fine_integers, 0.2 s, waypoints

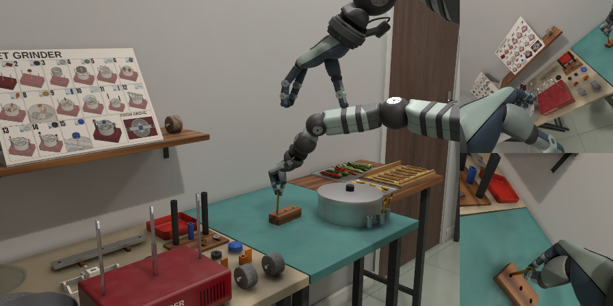R 695 -329 111, -1 -1 -100, 96 -27 -1, 0, tips 13 30 105, 14 45 106, 5 37 55, -8 35 49. L 402 211 480, 0 0 -100, -100 0 0, 81, tips 13 10 103, 18 -89 104, 3 -89 105, -11 -90 102. Base. Camera 160 973 573, 47 -85 -23, -88 -48 -2
69481,-32858,11093,-25001,-19015,161,0,1258,3032,10486,1363,4523,10602,521,3686,5477,-807,3456,4898,40163,21073,47953,22211,-22211,-35,8060,1260,1030,10331,1775,-8900,10427,335,-8949,10526,-1056,-9013,10209,0,0,0

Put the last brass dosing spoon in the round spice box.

67396,-33393,16869,-24999,-19013,180,35,1358,3844,10207,1499,3654,10318,518,3686,5464,-907,3562,4795,40204,21089,47937,22210,-22213,-38,8060,1259,1028,10332,1776,-8899,10427,335,-8949,10526,-1057,-9013,10209,55,-19,0
